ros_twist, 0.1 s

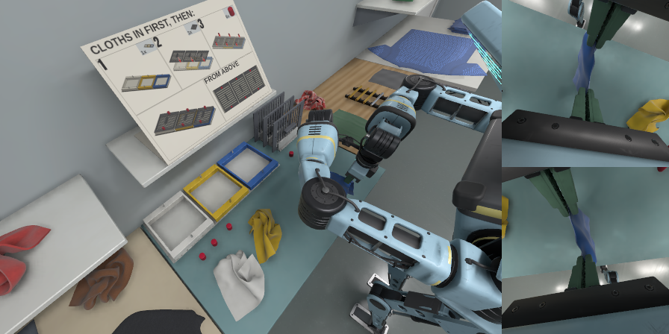R 411 44 151, 21 1 -98, 8 -100 1, 3. L 503 57 151, -23 0 -97, -10 100 2, 3. Base. Camera 282 596 821, 50 -42 -76, -71 -69 -9

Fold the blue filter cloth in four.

right_twist: {linear: {x: 0.028, y: 0.012, z: 0.016}, angular: {x: -0.01, y: 0.01, z: 0.66}}
right_gripper: {position: 0.002}
left_twist: {linear: {x: 0.000, y: 0.071, z: 0.013}, angular: {x: 0.00, y: -0.01, z: 0.62}}
left_gripper: {position: 0.000}
cmd_vel: {linear: {x: 0.000, y: 0.000}, angular: {z: 0.00}}
